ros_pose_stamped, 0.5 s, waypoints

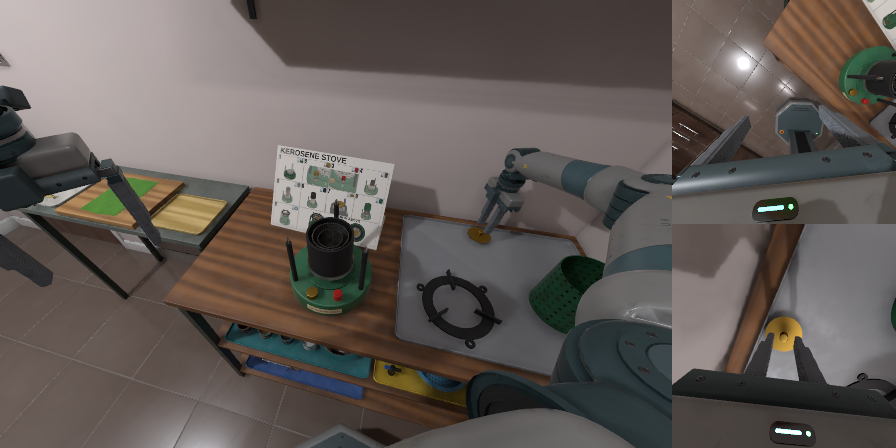R 524 -765 63, 0 0 -100, -95 32 0, 37. L 483 205 396, 0 0 -100, 20 -98 0, 128. Base. Camera 131 -33 690, 67 -27 -70, -37 -93 0
right_pose: {position: {x: 0.5239, y: -0.7647, z: 0.0628}, orientation: {x: -0.581, y: 0.814, z: 0.002, w: 0.000}}
right_gripper: {position: 0.0370}
left_pose: {position: {x: 0.4828, y: 0.2046, z: 0.3963}, orientation: {x: 0.995, y: 0.098, z: -0.001, w: 0.001}}
left_gripper: {position: 0.1280}
base: {forward: 0.0000, left: 0.0000, turn_left: 0.000}

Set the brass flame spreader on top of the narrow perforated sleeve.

right_pose: {position: {x: 0.5240, y: -0.7648, z: 0.0293}, orientation: {x: -0.581, y: 0.814, z: 0.002, w: 0.001}}
right_gripper: {position: 0.0312}
left_pose: {position: {x: 0.4830, y: 0.2043, z: 0.3962}, orientation: {x: 0.995, y: 0.098, z: -0.001, w: 0.002}}
base: {forward: 0.0001, left: 0.0000, turn_left: 0.001}
